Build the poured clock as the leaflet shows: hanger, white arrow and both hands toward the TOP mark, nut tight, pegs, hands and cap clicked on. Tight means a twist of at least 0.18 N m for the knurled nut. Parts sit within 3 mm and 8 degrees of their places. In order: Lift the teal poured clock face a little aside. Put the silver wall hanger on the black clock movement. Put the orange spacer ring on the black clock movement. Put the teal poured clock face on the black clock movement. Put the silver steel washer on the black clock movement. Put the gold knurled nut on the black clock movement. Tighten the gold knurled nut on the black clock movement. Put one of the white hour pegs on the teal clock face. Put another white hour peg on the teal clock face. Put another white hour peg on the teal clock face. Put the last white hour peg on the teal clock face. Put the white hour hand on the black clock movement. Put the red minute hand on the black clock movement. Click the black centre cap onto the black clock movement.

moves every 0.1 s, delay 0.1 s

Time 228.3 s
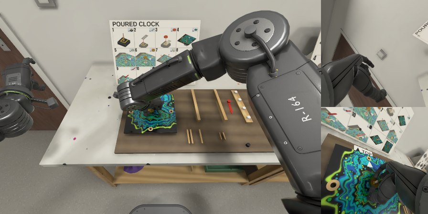C550 R492614342500600500558500581013t513521591i518555592m505538553r492536547l482535543e542531311 L399571345472557577520582446045t513500602i513421603m505463562r492466555l482467551e372555238 E500550

Rt498498500i499502500
Rt499497500i500503500
Rt499497500i500503500
Rt500495499i499506499m500500502r500499502l500499502
Rt501497499i498504499m500499507r500498505l500499504
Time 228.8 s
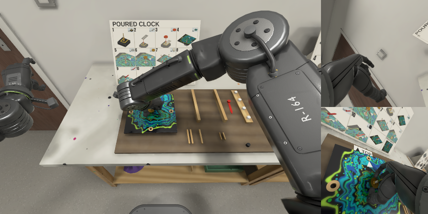C550 R492614342500600500559500581018t512518591i517559593m505538553r492536547l482535543e542531310 L400571345472557577520582446045t513500602i513421603m505463562r492466555l482467551e372555238 E500550

Rt501499499m500499506r500499504
Ri498501500m500498507
Rm500499507r500500502l500500501
Rt501500500m500501506l500500501
Ri499500500m500501503l500500501
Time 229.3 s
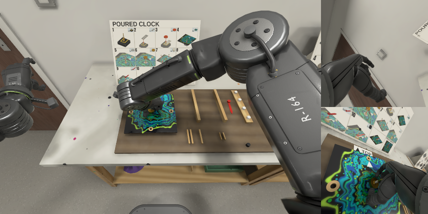C550 R492614342500600500559500581020t513516590i514563592m505536563r492534552l482534547e542531310 L400571345472557577520582446045t513500602i513421603m505463562r492466555l482467551e373555238 E500550

Rr500500503l501499503
Rm500500498
hold
R501498499t500502500i500498500
R501489499i500498499m500500499
